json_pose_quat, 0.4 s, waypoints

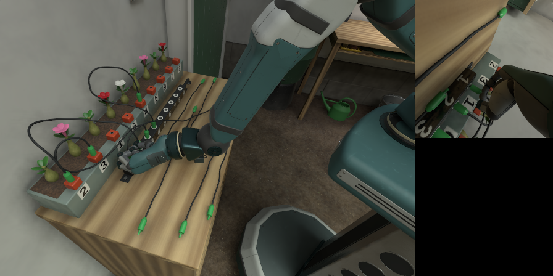R 494 504 916, 93 22 -29, -25 97 -7, 0, tips 18 39 106, 19 51 108, 7 45 63. Base. Camera 112 580 1335, 50 -47 -72, -64 -77 6
{"arm": {"position": [0.494, 0.504, 0.916], "rotation": [0.595, -0.121, 0.793, 0.049], "gripper": 0.000, "thumb": [0.018, 0.039, 0.106], "index": [0.019, 0.051, 0.108], "middle": [0.007, 0.045, 0.063]}, "base": [0.000, 0.000, 0.000]}

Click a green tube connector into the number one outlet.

{"arm": {"position": [0.493, 0.502, 0.904], "rotation": [0.592, -0.125, 0.795, 0.046], "thumb": [0.020, 0.053, 0.098], "index": [0.022, 0.038, 0.099]}}
